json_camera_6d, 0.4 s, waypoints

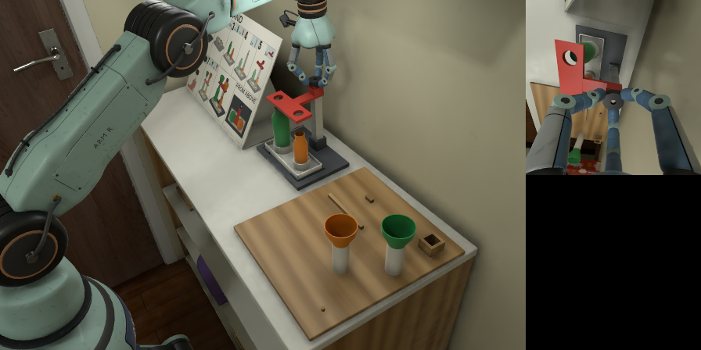R 119 -219 1022, 11 76 64, 98 -19 6, 25, tips 0 -21 146, 18 10 146, -18 10 146. Base. Camera 714, -11 -76 -65
{"arm": {"position": [0.119, -0.219, 1.022], "rotation": [-0.170, -0.615, 0.770, 0.979, -0.194, 0.062], "gripper": 0.025, "thumb": [0.000, -0.021, 0.146], "index": [0.018, 0.010, 0.146], "middle": [-0.018, 0.010, 0.146]}, "base": [0.000, 0.000, 0.000]}

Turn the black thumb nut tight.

{"arm": {"position": [0.119, -0.219, 1.022], "rotation": [0.592, -0.567, 0.573, 0.798, 0.315, -0.513], "gripper": 0.011, "thumb": [0.000, -0.011, 0.142], "index": [0.005, 0.004, 0.140], "middle": [-0.006, 0.001, 0.140]}, "base": [0.000, 0.000, 0.000]}
